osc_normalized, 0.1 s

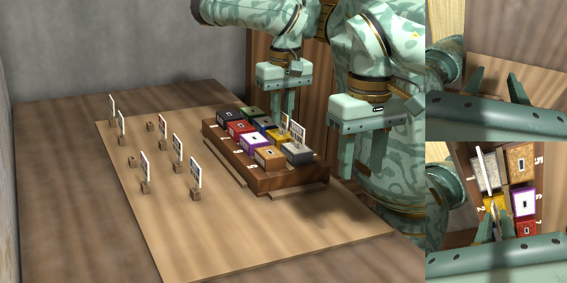R 359 -56 116, 0 0 -100, 100 -1 0, 17. L 393 265 158, 0 1 -100, 100 -2 0, 45. Base. Camera 865 855 541, -32 -85 -42, -93 36 -1

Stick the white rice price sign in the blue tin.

[-0.001, -0.002, 0.015, 0.000, 0.000, 0.000, 0.70, 0.000, 0.000, 0.000, 0.000, 0.000, 0.000, 0.18, 0.000, 0.000, 0.000]
